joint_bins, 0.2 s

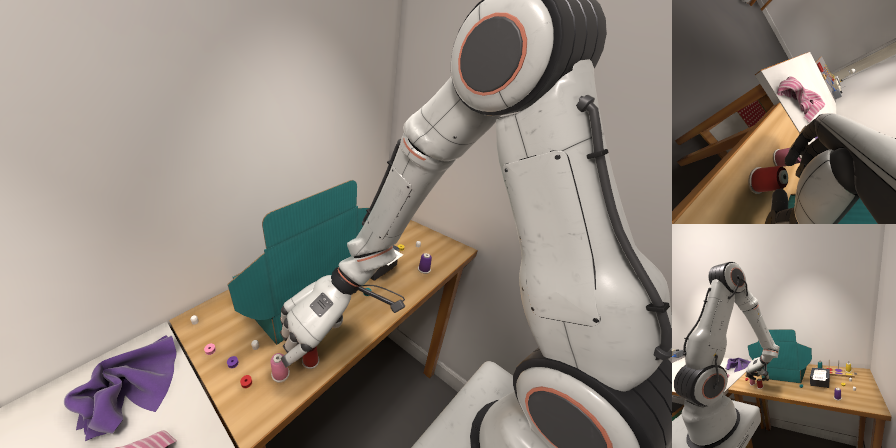R joints 8 24 133 -92 -50 16, 493 93 51, 36 5 -93, -13 99 0, 24, tips 23 35 154, 24 98 156, 9 62 105, -14 57 94, -31 56 84. Torso joints 562. Base. Camera 97 321 675, 66 -54 -53, -64 -77 -1

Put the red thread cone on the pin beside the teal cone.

128 130 128 130 128 125 44 128 128 128 128 128 128 128 128 128 128 128 128 128 128 128 128 128 128 128
